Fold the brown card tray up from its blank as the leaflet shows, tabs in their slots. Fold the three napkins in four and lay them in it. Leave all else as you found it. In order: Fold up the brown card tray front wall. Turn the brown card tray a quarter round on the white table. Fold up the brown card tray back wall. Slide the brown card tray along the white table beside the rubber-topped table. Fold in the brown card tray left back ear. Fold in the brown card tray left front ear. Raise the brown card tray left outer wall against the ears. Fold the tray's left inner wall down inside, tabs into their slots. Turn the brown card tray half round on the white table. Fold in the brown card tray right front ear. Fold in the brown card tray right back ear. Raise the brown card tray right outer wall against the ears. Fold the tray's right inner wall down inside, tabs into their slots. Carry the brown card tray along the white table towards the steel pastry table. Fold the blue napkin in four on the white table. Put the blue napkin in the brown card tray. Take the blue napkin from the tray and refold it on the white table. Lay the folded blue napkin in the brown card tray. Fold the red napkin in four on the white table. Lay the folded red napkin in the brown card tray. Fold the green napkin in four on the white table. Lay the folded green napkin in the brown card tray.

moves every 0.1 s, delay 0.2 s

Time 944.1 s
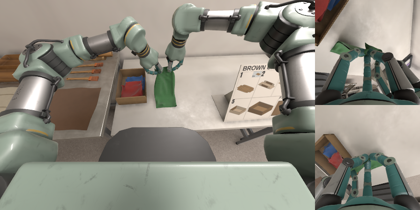C557 R519590369493598521552521417004t500494647i510508648m490506647e582525318 L500590365537588530507465593003t500507647i508492647m491494647e414547320 E500557

R482464520508498502500 L483465522504495501500
R482464521509498502500e481488501 L482465523504495501500
R482464521509498502500 L483465522504495501500
R483464520509499502500 L482465523504495502500
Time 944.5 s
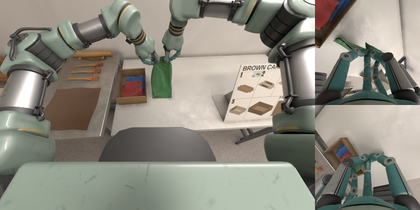C557 R514578376491595529553530420004t500494647i510508648m490506647e578520318 L495580372535587536503461592003t500507647i508492647m491494647e413540320 E500557

R483463520509499502500 L483464523504495502500
R484464520509499502500 L483464523504495502500
R483464521509498502500 L483465522504495501500
R484466520508498502500 L484467521504496501500
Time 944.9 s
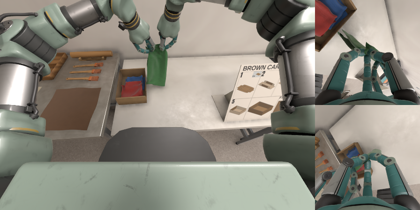C557 R509567383488592538554538425004t500494647i510508648m490506647e572516318 L490568380531586541498457590003t500507647i508492647m491494647e413533319 E500557

R488475514506499502500 L489476515503497501500
R494486506
L498495501
R501498499501500500500 L500498499501500500500
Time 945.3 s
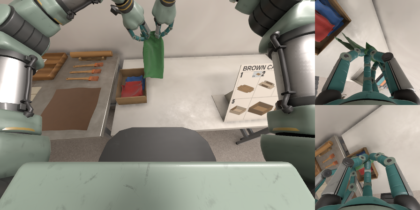C557 R503556391486588546554546429004t500494647i510508648m490506647e565514318 L484558387528584546495454588003t500507647i508492647m491494647e414527318 E500557

hold
hold
hold
hold
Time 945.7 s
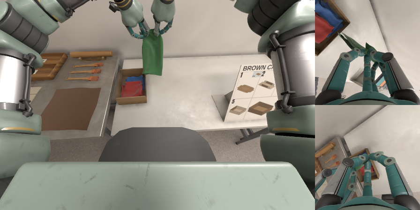C557 R503555391485587547554547430004t500494647i510508648m490506647e565513318 L484557388528584547494453588003t500507647i508492647m491494647e414526318 E500557

R501499498
R502499497
hold
hold
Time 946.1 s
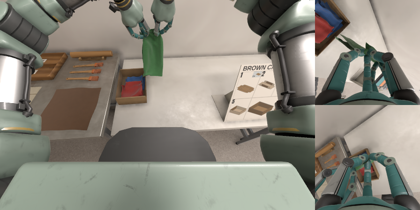C557 R503555391485587547554547430004t500494647i510508648m490506647e565513318 L484557388528584547494453588003t500507647i508492647m491494647e414526318 E500557

hold
hold
hold
hold
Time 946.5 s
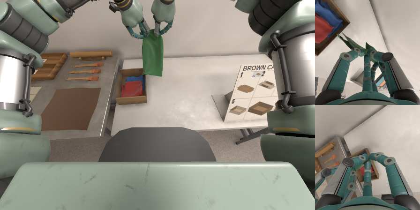C557 R503555391485587547554547430004t500494647i510508648m490506647e565513318 L484557388528584547494453588003t500507647i508492647m491494647e414526318 E500557

hold
hold
hold
hold
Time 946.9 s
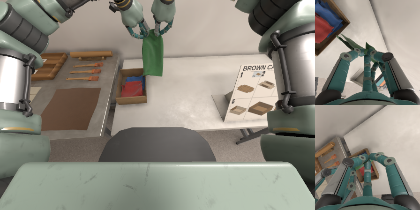C557 R503555391485587547554547430004t500494647i510508648m490506647e565513318 L484557388528584547494453588003t500507647i508492647m491494647e414526318 E500557

hold
hold
hold
hold
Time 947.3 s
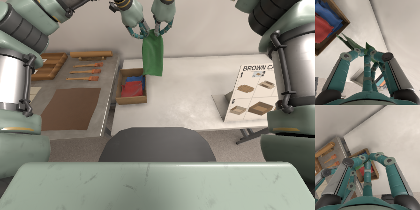C557 R503555391485587547554547430004t500494647i510508648m490506647e565513318 L484557388528584547494453588003t500507647i508492647m491494647e414526318 E500557

hold
hold
hold
hold
